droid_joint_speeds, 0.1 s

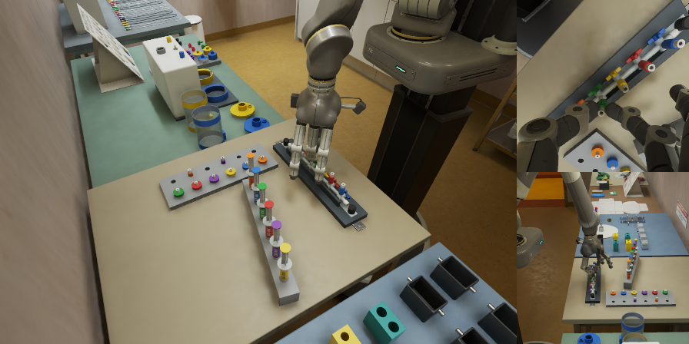R joints -28 26 -10 137 15 20 -58, 408 124 91, 2 4 -100, 61 79 4, 7, tips 0 -17 175, 30 94 176, 0 13 177, -30 95 176. Torso joints 870. Base. Camera 727 634 599, -22 -68 -70, -94 34 -4

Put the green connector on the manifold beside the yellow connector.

[-0.18, 0.08, -0.15, -0.08, -0.13, 0.12, 0.12, 1.00, 0.000, 0.000, 0.000, 0.000, 0.000, 0.000, 0.000, 0.000, 0.000, 0.000, 0.000, 0.000, 0.000, 0.000, 0.000, 0.00]
